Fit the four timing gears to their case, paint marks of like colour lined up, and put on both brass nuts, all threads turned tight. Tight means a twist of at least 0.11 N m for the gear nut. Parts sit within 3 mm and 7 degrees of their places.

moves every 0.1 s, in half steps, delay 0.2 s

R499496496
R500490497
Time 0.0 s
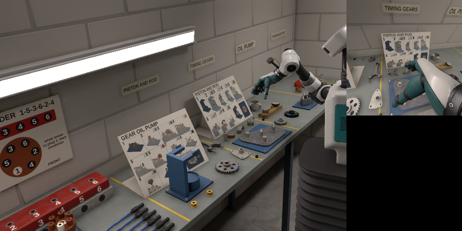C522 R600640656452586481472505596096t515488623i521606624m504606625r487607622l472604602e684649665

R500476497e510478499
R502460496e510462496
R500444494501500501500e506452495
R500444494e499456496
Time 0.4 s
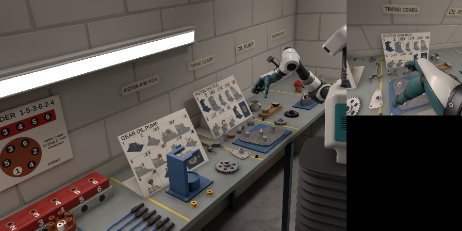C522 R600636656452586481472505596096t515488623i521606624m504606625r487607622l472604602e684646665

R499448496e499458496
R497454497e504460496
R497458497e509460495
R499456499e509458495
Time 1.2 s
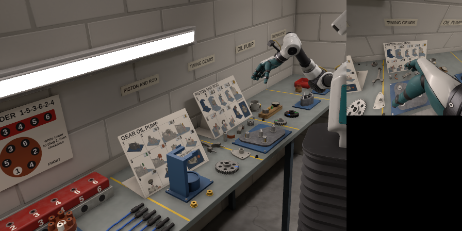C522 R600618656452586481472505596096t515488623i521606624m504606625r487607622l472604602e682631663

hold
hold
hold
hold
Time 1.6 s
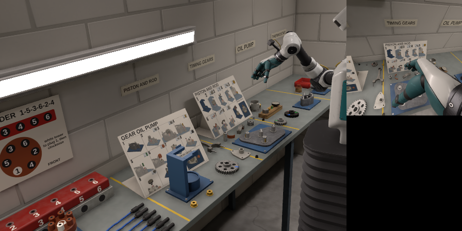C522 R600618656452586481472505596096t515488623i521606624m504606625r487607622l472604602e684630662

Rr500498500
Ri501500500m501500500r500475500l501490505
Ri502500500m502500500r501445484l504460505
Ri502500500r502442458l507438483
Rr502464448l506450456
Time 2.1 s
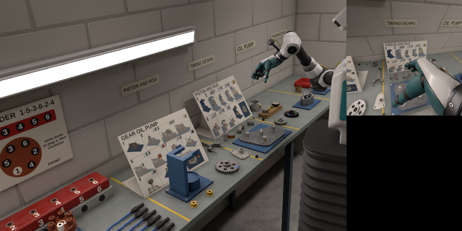C522 R600618656452586481472505596096t515488623i522605624m505606625r487589622l473598606e684630662

Rr501489463l503478457
Rr501499485l500498475
Rr501500496l500500494
Rl501500498
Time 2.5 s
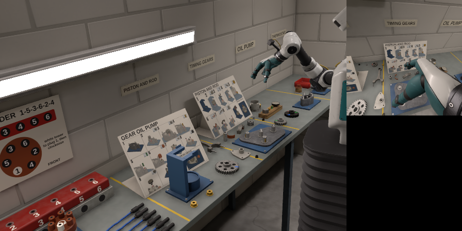C522 R600618656452586481472505596096t515488623i523606624m506606625r490540567l479539563e684630662

R497496494r500500499l501500498
R493496490496498501500
R490496482490496507500
R486496475485496511500
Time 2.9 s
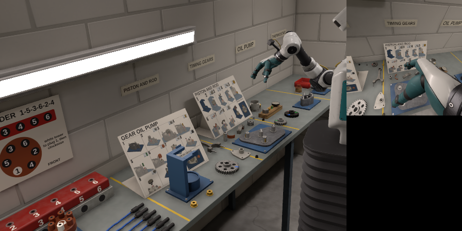C522 R599618655452585480471506596096t515488623i523606624m506606625r490540566l479539560e683630662

R483494469480496513500
R479492462474494516500
R475490455468492518500
R473486449459492521500
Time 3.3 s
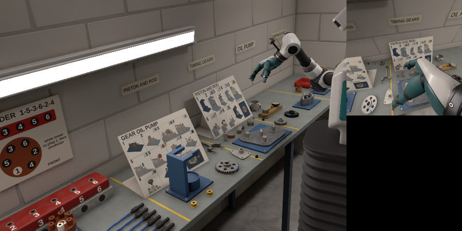C522 R596617649445577467467516593096t515488623i523606624m506606625r490540566l479538560e684631662

R473478443452494522500
R475470439444494524500
R478462439436496525500
R480452442428496525500
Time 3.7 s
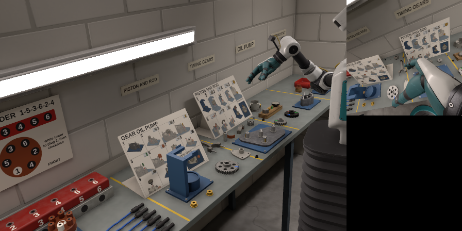C522 R590613637437553443459539582096t515488623i523606624m506606625r490540566l479538560e684634661

R484442450421498523500
R487432458411500521500
R491424473404502519500
R493418493397502515500
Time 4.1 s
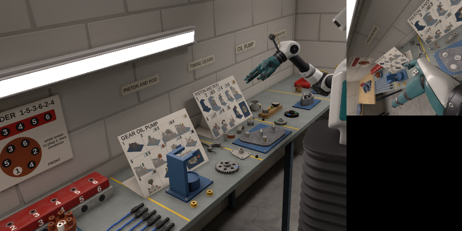C522 R587598626433497426448573545096t515488623i523606624m506606625r490540566l479538560e686637659

R496416514392502511500
R497416538383502508500
R497424565378504505500
R497436586374504503500
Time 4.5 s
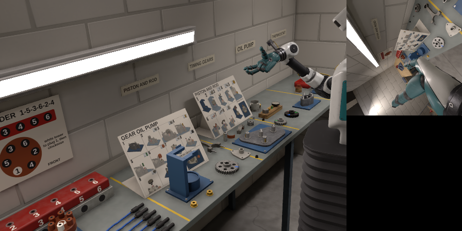C522 R586582630433448447443582491096t515488623i523606624m506606625r490540566l479538560e689640657

R498454602374504503500
R499472609376504506500
R499494606385504510500
R499518600392504511500
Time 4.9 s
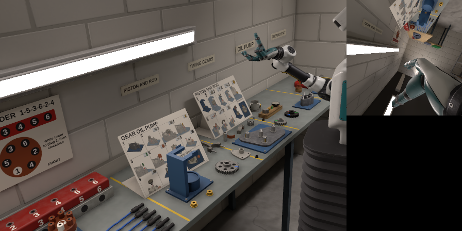C522 R586571653434425509440544433096t515488623i523606624m506606625r490540566l479538560e692644654

R499542598393506510500
R497566595395508506500
R497590589395508503500
R496610579399508502500
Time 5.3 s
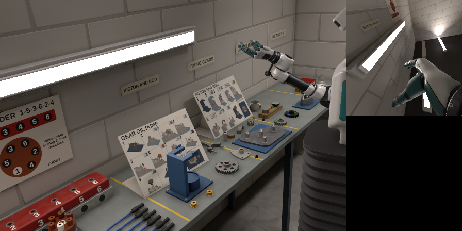C522 R587580676440449562437483424096t515488623i523606624m506606625r490540566l479538560e692653647

R494624562404506498500
R493634546407506495500
R494640529411506491500
R498642513418508490500
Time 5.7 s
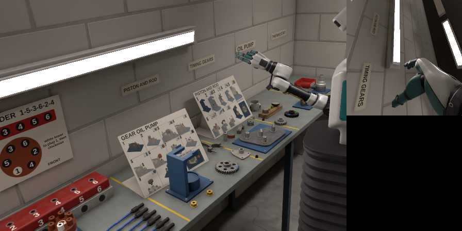C522 R587607692443502582434440456096t515488623i523606624m506606625r490540566l479538560e692661639

R500636497423506489500
R502630485428506489500
R503618476435504488500
R506606471443504487500
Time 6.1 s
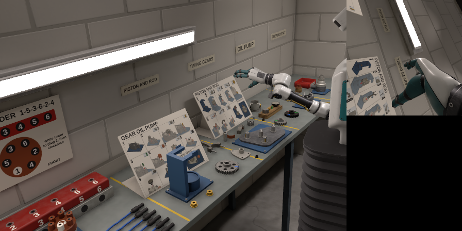C522 R587638692448550569428431496096t515488623i523606624m506606625r490540566l479538560e692667630

R506594465450502489500
R506578465458502489500
R505564466464502490500
R506550471471500491500
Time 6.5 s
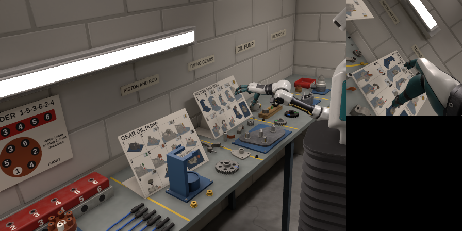C522 R588660685454575547423440522096t515488623i523606624m506606625r490540566l479538560e693671624

R505536476479500495500
R504522483486500496500
R499508490
R499502496
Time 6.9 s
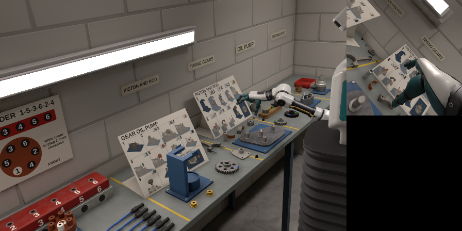C522 R589669680457584534421447532096t515488623i523606624m506606625r490540566l479538560e694672622

hold
hold
hold
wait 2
R499494496
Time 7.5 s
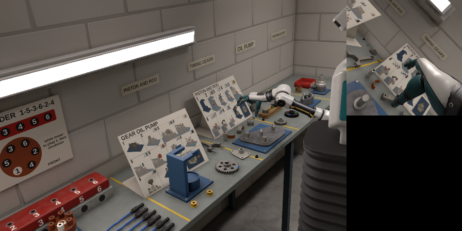C522 R589670680458584533421448532096t515488623i523606624m506606625r490540566l479538560e694672622

hold
R499494496
R497496497499500499500
hold
R499496499500502500500t500504501i500494501m500495500
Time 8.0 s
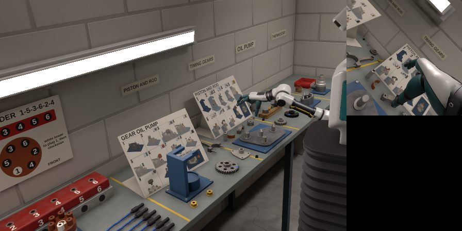C522 R589669679458585533421448532096t515488623i523606624m506606625r490540566l479538560e693672622

R504488496501512507500t500512501i500485501m500488500
R506474492500522518500t500512501i500486501m500488500
R509462489501532528500t500513500i501489500m500488500
R511456488501540534500t500512500i501489500m500488500
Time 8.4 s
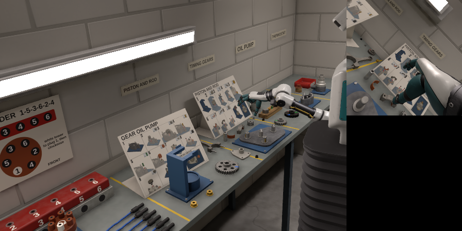C522 R590667679456582536426444538080t515498624i523592626m506596625r490540566l479538560e692674618

R511452485499544538500t500513500i500489500m500488500
R509452486498540540500t500512500i500490500m500488500
R509458489500534535500t500509500i499497500m500496500l500501499
R507466493498528531500t500501500i500497500m501497500
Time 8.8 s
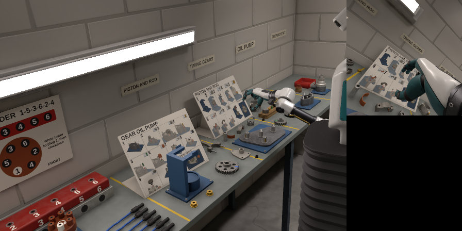C522 R592657677448570549457429556051t515513624i524579626m506581625r490540566l479538560e686679602

R504480496499518520500t500504499i500496499m500496499
Rt501518496i499488498m500488497r500500498l500500498
R499496499t500504500i500498500m500498500r499500500l500499500
Rt500495501i500504501r500500501l500500501
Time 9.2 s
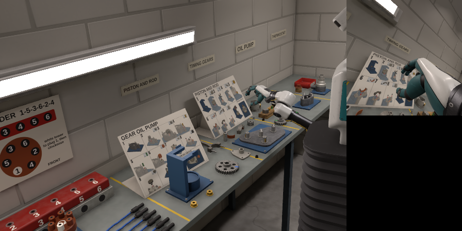C522 R593653677445562556476424561036t515522623i523572625m506574624r490540565l479539559e683681596

Rt499490502 B500500499
B502496491
Rm500501500 B505488474
B508479456
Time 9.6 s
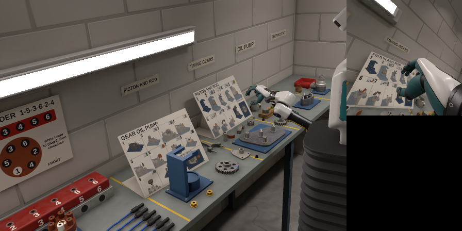C522 R594653678446562556476424561043t515518624i523576626m506575625r490540566l479539560e683681597

B510473442
B512470438
B511472442
B508479455
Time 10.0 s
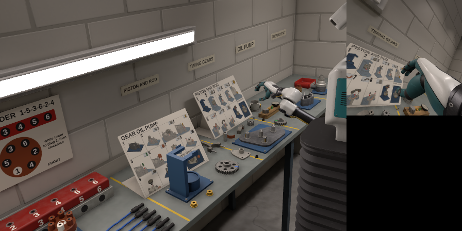C522 R620653700456563564487424564044t515517625i523576626m506576625r490540566l479539560e693680604

B504488474
hold
hold
hold
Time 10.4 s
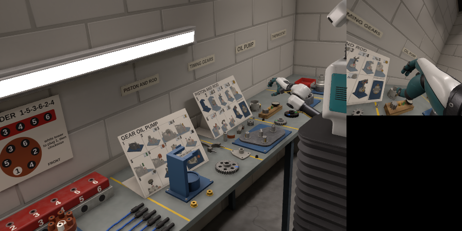C522 R631653707460563567491424565044t515517625i523576626m506576625r490540566l479539560e698681606

hold
hold
hold
hold
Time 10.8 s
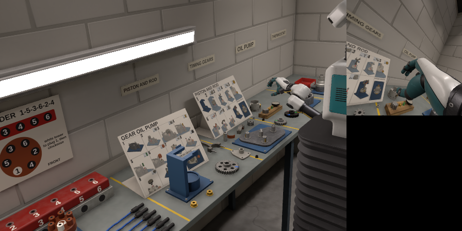C522 R631653706460562567491424565044t515517625i523576626m506576625r490540566l479539560e699681607

hold
hold
R518500517485510504500
R537506537470520509500
